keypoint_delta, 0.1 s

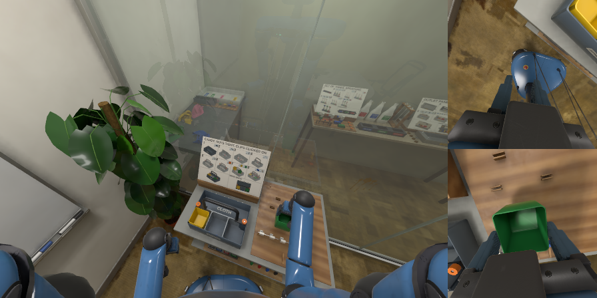R 331 795 304, 3 99 10, 94 0 -35, 86. L -235 804 155, 0 100 5, 100 0 10, 36. Base. Camera 994, 0 71 71, 100 0 0

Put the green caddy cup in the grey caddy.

R459481476507499500489502507 L500500499 B500500500
